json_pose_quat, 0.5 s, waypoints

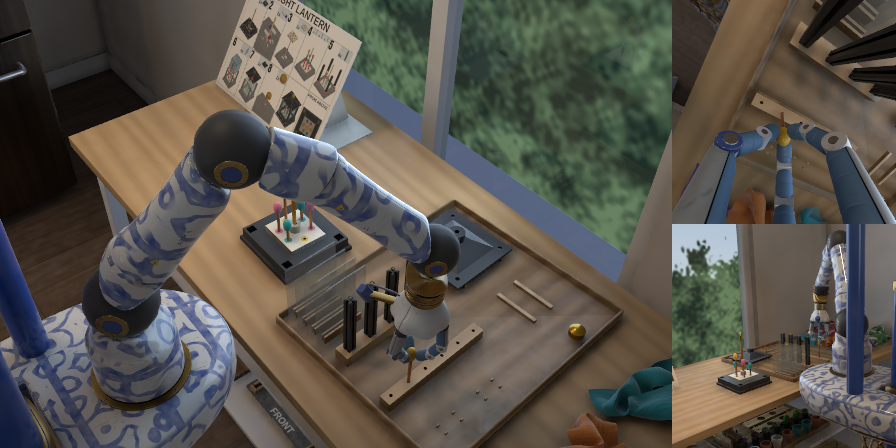R 425 -243 115, 0 9 -100, 100 7 1, 11, tips 0 -14 146, 11 6 146, -12 7 146. Base. Camera -152 -791 1135, 45 58 -68, 79 -61 0
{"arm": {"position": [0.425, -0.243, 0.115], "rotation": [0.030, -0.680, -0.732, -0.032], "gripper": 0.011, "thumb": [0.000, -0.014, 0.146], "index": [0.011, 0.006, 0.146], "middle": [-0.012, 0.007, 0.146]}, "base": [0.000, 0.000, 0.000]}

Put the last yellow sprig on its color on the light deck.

{"arm": {"position": [0.437, -0.214, 0.225], "rotation": [0.032, -0.689, -0.723, -0.033], "gripper": 0.000, "thumb": [0.000, -0.002, 0.139], "index": [-0.005, -0.003, 0.136], "middle": [0.004, -0.002, 0.136]}}
